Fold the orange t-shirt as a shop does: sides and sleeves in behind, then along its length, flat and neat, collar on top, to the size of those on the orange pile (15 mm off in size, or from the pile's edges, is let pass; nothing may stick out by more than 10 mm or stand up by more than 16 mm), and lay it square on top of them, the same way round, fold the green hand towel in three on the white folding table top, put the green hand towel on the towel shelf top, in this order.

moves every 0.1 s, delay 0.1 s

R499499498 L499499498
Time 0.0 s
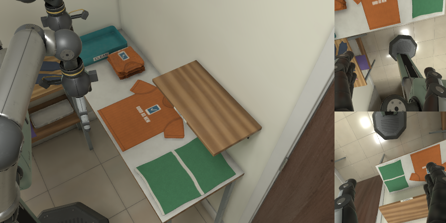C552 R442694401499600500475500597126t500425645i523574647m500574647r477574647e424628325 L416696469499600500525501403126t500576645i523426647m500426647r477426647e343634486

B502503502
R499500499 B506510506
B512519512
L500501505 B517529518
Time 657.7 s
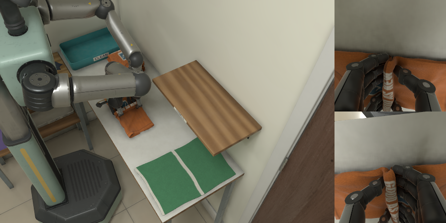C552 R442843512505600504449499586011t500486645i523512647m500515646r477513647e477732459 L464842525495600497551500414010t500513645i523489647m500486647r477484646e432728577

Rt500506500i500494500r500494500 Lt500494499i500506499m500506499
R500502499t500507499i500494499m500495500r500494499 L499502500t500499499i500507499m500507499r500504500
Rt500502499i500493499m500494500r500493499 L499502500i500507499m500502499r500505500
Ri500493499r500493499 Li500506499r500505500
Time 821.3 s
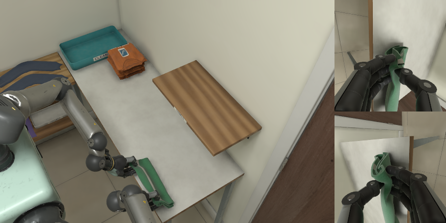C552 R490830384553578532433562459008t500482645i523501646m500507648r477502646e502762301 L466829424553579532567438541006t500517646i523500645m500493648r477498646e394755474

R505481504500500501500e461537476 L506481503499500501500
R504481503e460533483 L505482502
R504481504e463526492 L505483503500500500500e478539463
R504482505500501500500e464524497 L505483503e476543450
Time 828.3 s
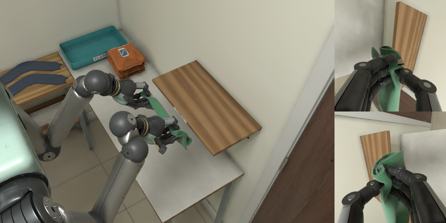C552 R508731403560571537440571463008t500481645i523501646m500507648r477502645e450753331 L484730444561571536561430537006t500516646i523501645m500493648r477499646e396755404

R516477514502500497500e525487512 L516477514502500498500e522490516
R517483515e522487512 L518483515e521490515
R519488516 L519489517e520489516
R522491517500500500500 L521492518e519489516
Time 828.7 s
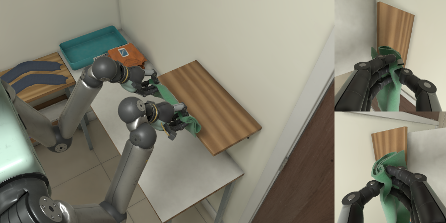C552 R516722410562569538441573465008t500481645i523501646m500507648r477502645e460747337 L492721450562569537559428536006t500517646i523501645m500493648r477499646e406751410

R524492519 L524493519
R526493519500500500500 L526494520500499500500
R527494519500500501500 L526495521
R526495519500500501500 L525496519500500500500
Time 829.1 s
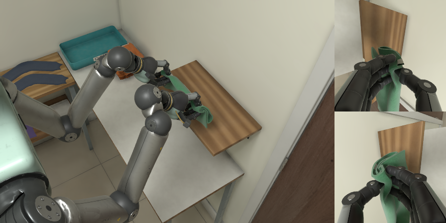C552 R528720419562569537441572464008t500481645i523501646m500507648r477502645e469741342 L504719459561570537560428536006t500517646i523501645m500493648r477499646e414746417

R524496518 L524497518499500501500
R523497516500500501500 L523497517
R523499515 L522499516500500500500
R521501515499500501500 L520501515499500501500
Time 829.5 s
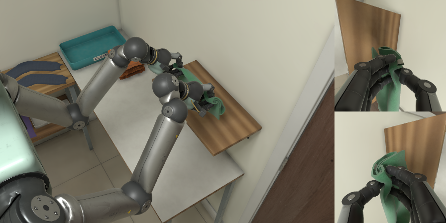C552 R539719427560571537439570464008t500481645i523501646m500507648r477502645e479733345 L515718467560571536561430537006t500517646i523501645m500493648r477499646e421739426

R520502514499500501500 L519502515
R519503513500499501500 L519503514499500501500
R518504511500499501500 L517505512
R517504510500500501500 L515504510500500500500
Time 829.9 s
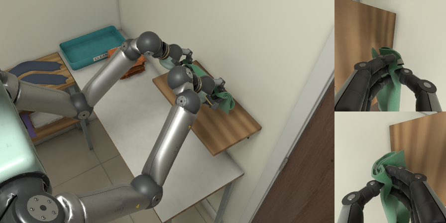C552 R548721434559573536438569462008t500481645i523501646m500507648r477502645e487725346 L525720474558573535562432538006t500516646i523501645m500493648r477499646e425733433

R515504509500500501500 L514504510500500501500
R513504508500500501500 L513504510
R511504507 L511504508
R506502503500500500500 L506502504
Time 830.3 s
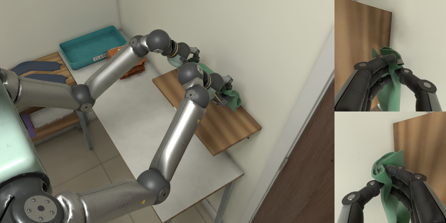C552 R555723438558574535437568462008t500482645i523501646m500507648r477502645e492718346 L531722478557574535563433538006t500516646i523501645m500493648r477499646e426728438

R501500499 L500500500500500500500
hold
hold
hold
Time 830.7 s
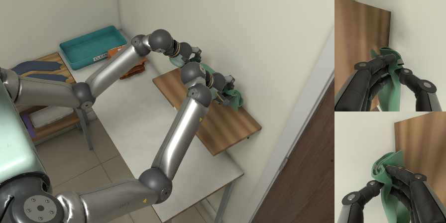C552 R557724439558574535437567462008t500482645i523501646m500507648r477502645e493717346 L533723479557574535564433538006t500516646i523501645m500493648r477499646e427727440

hold
hold
R499499499
hold
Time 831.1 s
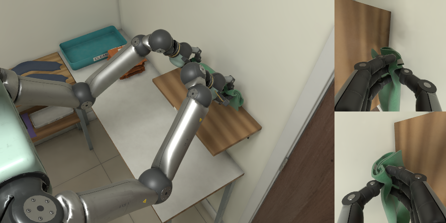C552 R557724439558574535437567462008t500482645i523501646m500507648r477502645e493717346 L533723479557574535564433538006t500516646i523501645m500493648r477499646e427727440

hold
hold
L499499499
hold
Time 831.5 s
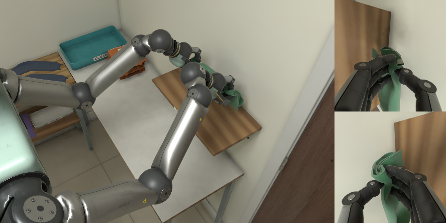C552 R557724439558574535437567462008t500482645i523501646m500507648r477502645e493717346 L532723479557574535564433538006t500516646i523501645m500493648r477499646e427727440

hold
hold
hold
hold
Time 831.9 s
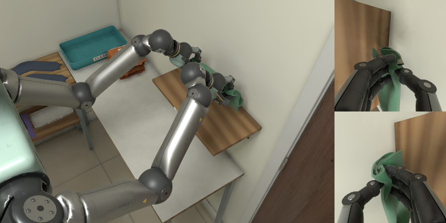C552 R557724439558574535437567462008t500482645i523501646m500507648r477502645e493717346 L533723479557574535564433538006t500516646i523501645m500493648r477499646e427727440

hold
hold
hold
hold
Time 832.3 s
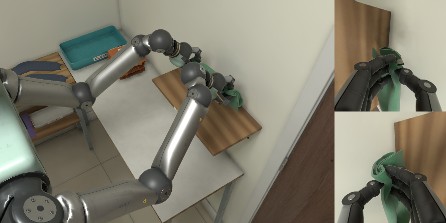C552 R557724439558574535437567462008t500482645i523501646m500507648r477502645e493717346 L533723479557574535564433538006t500516646i523501645m500493648r477499646e427727440

hold
R502499500 L501499500
R504500502 L504500502
R506501503 L505501503
R507501504 L505502504
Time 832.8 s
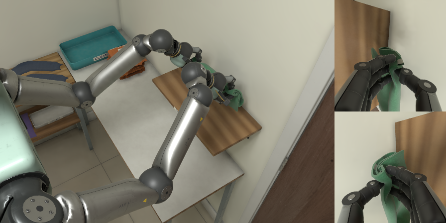C552 R558724440558574535437567462008t500482645i523501646m500507648r477502645e494715346 L534723480557574535564433538006t500516646i523501645m500493648r477499646e427726441

R506503504 L505503503
R506503503 L504504503
R505503502 L503504502
R505505502 L503504501
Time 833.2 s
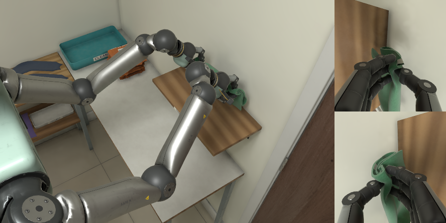C552 R561726442558574535437567462008t500482645i523501646m500507648r477502645e496712346 L536725482557574535564433538006t500516646i523501645m500493648r477499646e427724442

R503506501 L501505501
R502507500 L500507500
R501509499500500501500 L499510499499500500500
R500510499 L498511498499500501500
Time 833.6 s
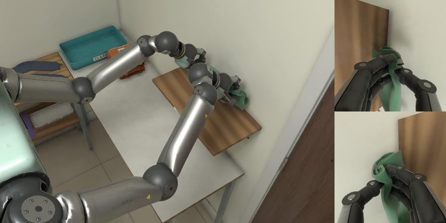C552 R563729443558574535437567462008t500482645i523501646m500507648r477502645e497711346 L538728482557574535564433538006t500516646i523501645m500493648r477499646e427724444

R499511499499500501500 L497511498
R498510498499500501500 L496510497499500501500
R496509498499500501500 L494509496499500501500
R494509496499500502500 L493509495499500502500
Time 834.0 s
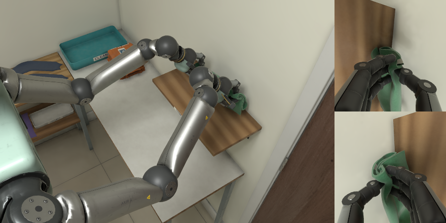C552 R563734443556575534436566461008t500482645i523501646m500507648r477502645e497712346 L537733482556576534565435539006t500516646i523501645m500493648r477499646e426726443

R492508494 L491508494499500502500
R490508493499500502500 L490507494
R490507493 L490507493499500501500
R490507493499500502500 L490507493499500502500
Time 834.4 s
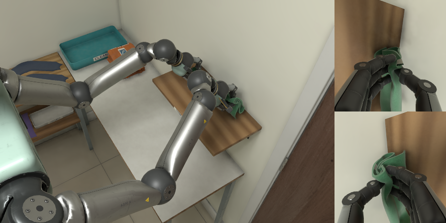C552 R560738441554577533434563460008t500482645i523501646m500507648r477502645e495715345 L534738480554577533566437540006t500516646i523501645m500493648r477499646e424729442

R491508493499500502500 L490508493498500503500
R491508494499500503500 L491507494498500503500
R492507494498500503500 L491506495499500503500
R492506494498500503500e494504504 L491507495499500503500
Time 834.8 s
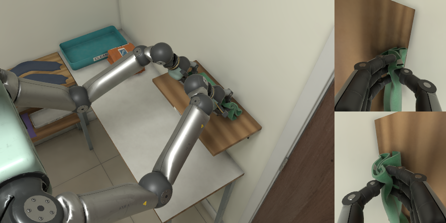C552 R556742439552580532432561459007t500482645i523501646m500507648r477502645e493719344 L530741477552580531569440541006t500516646i523501645m500493648r477499646e423732439

R492506494498500503500e493505504 L492506494498500503500
R491506494498500503500 L491505494498500503500
R492505495498500502500t500513495 L492505494498500502500
R492505494498500503500 L492506494498499503500
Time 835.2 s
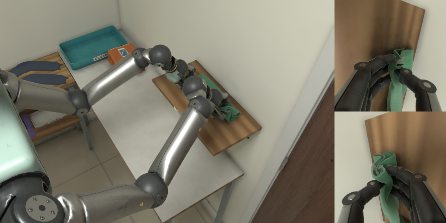C552 R553745437548583530429556457007t500482645i523501646m500507648r477502646e490722345 L527744475548583529571444542006t500516646i523501645m500493648r477499646e422733436

R493504495498500503500 L493504495498500503500
R493504495498500503500 L493503495498500503500
R493504495498500503500 L493503495498500503500
R494503495498500503500 L493503496498500503500
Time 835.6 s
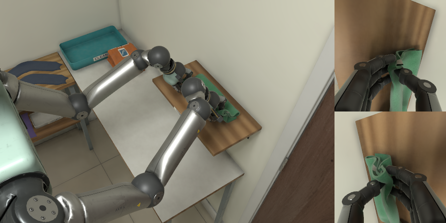C552 R550748435544586527427552455007t500482645i523501646m500507648r477502646e487723346 L524747474544586526573448544006t500516646i523501645m500493648r477499646e423735433

R494502496499500503500 L494503496499500503500
R495502497499500502500 L495502496499500503500
R496501498499500501500r500495498
R498499498 L498499499
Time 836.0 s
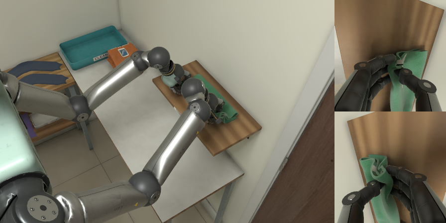C552 R548749434541588525425548454007t500482645i523501646m500507648r477502646e485724348 L521749472540588524576453545006t500516646i523501645m500493648r477499646e423735431

hold
Rm500488495
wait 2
R498499498t500510496i500498499m500491496r500498499 L498499498t500488495i500501500m500508496r500503498
R497499497t500501499i500510501m500504498r500510501 L497499498t500499498i500488502m500496498r500490500
R496499497500500501500t500490500i500518501m500512498r500518501 L496499497t500511499i500477502m500487498r500483500
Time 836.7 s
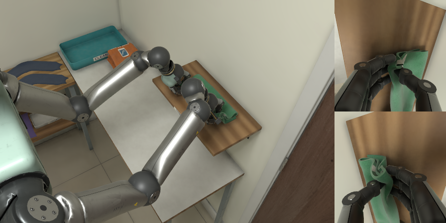C552 R548750434540588525425547454007t500482645i523501646m500507649r477502646e485725348 L521749472540588524576453545006t500516645i523500645m500492648r477498646e423735431

R496499497t500486500i500522500m500516498r500521500 L496499497499500501500t500516500i500473501m500481499r500479500
R495500497t500485501i500517500m500519499r500518500 L496500497t500517500i500480500m500481499r500482500
R495500496499500501500t500492500i500514500r500513500 L496499496t500510500m500488500r500486500
R495500496i500508500m500507500 L495499496500500501500t500504500i500494500
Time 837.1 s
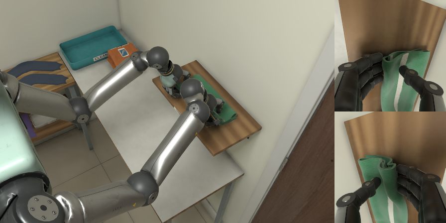C552 R546750433540588525424547454034t500471645i523522647m500523646r477523647e484726348 L520749471539589523576454546035t500528645i523475647m500475647r477478646e424735429

R494499497499500501500 L495500496499500502500i500495500r500496500
R494499496499500502500 L495501497499500502500m500497500
R494499496499500502500 L495501496498500502500i500496501m500496501r500497501
R494500496498500502500 L494501496498500503500i500496501
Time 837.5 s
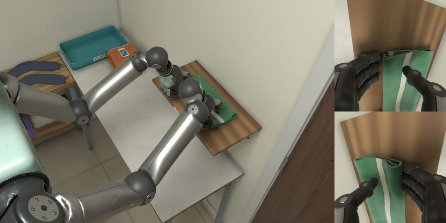C552 R544750431537590523423544453045t500468645i523530647m500530646r477530647e481727350 L518749470538590523577456546043t500532645i523472646m500472646r477472646e424736428

R494500496498500503500 L494501496498500503500m500496501
R495499496498500503500 L494501496498500503500i500496501m500496501r500497501
R494499497498500503500 L494501496499500503500
R494499496498500503500 L494501496499500503500i500496501r500497500
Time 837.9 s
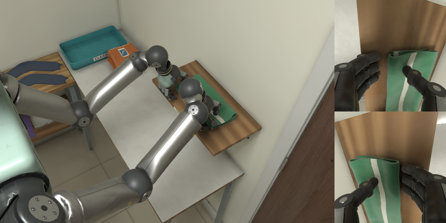C552 R542750430534592521422540452045t500468645i523530647m500530646r477530647e479727352 L516749469534592520579461548044t500532645i523471646m500471646r477471647e426735425

R494499496 L494501496498500503500r500497500
R494499497499500502500 L494501496498500502500r500497500
R495499496498501503500 L495500496499500502500i500496500
R495498496 L495500496499500503500m500497500
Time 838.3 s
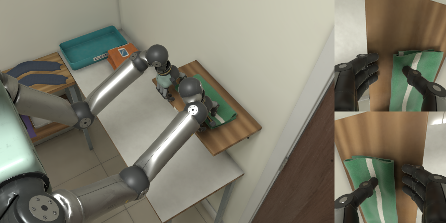C552 R540750429530593519420536451045t500468645i523530647m500530646r477530647e477727354 L514749468530594518580465548045t500532645i523470647m500470647r477469647e427735423

R495498497499500502500 L495500497498500502500r500499500
R496499497499500502500 L496500497498500502500i500498500r500501500
R496498497498500502500 L496499497499500502500i500499500
R496498497 L496499497m500499500
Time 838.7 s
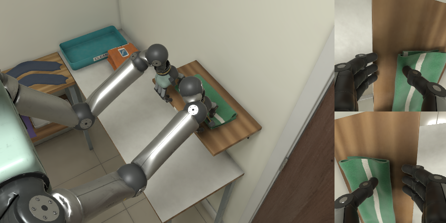C552 R538750428527595517419532451045t500468645i523530647m500530646r477530647e475727356 L512749467527595516581469549046t500532645i523468646m500468647r477468647e428734422

R496498497499500501500 L497499497499500501500i500501500m500501500r500501500
Li500502500m500502500
L499498499
Li500502500
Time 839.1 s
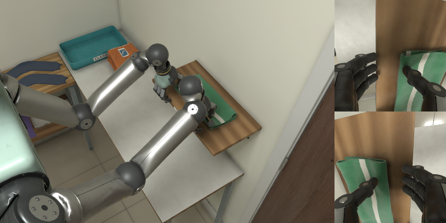C552 R537750427525596515418530451045t500468645i523530647m500530646r477530647e474726357 L511749466525596514582471549046t500532645i523468646m500468647r477470647e428734421

Lm500501500
Rt500498500i500502500m500502500r500502500 L499498499t500502500i500498500m500498500r500498500
R497495498501500498500t500495500i500506500m500505500r500505500 L497494498502500498500t500505500i500494500m500495500r500495500
R495491497502500497500t500492500i500509500m500509500r500509500 L496490497503500497500t500509500i500491500m500491500r500491500
R493488496503500496500t500489500i500511500m500511500r500511500 L495489496503500496500t500511500i500490500m500490500r500489500
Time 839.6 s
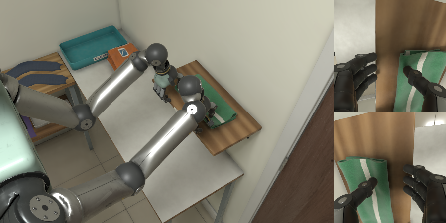C552 R537749427527595516419531451050t500465645i523533647m500533646r477533647e474727357 L511748466527595516581469549051t500535645i523466646m500466647r477467647e428734421

R493488495504500495500t500488500i500511500m500512500r500511500 L494488496503500495500t500512500i500489500m500489500r500488500
R493491494503500495500t500488500i500511500m500511500r500511500 L494490495503500495500t500512500i500489500m500489500r500489500
R491493493503500495500t500488500i500511500m500511500r500511500 L493492495503500495500t500512500i500488500m500488500r500489500
R490494493503500495500t500487500i500512500m500511500r500512500e495513488 L492494494503500495500t500512500i500488500m500488500r500489500e489510497
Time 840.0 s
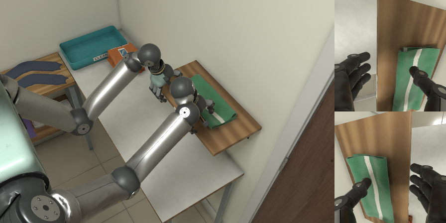C552 R534744425534592521421540453077t500453645i523547647m500547647r477547647e470730355 L508743465534592520579461548077t500548645i523453647m500453647r477453647e426737418

R488496492503500495500t500487500i500512500m500512500r500512500e495514486 L490496493503500495500t500513500i500488500m500488500r500488500
R486496490503500495500t500486500i500512500m500512500r500512500e493515486 L487496491503500495500t500512500i500489500m500489500r500488500
R483496490503500496500t500489500i500511500m500511500r500511500e493515485 L485496490503500496500t500512500i500489500m500489500r500489500
R483497489503500496500t500489500i500511500m500510500r500511500 L484497489503500496500t500510500i500490500m500489500r500489500e484512493
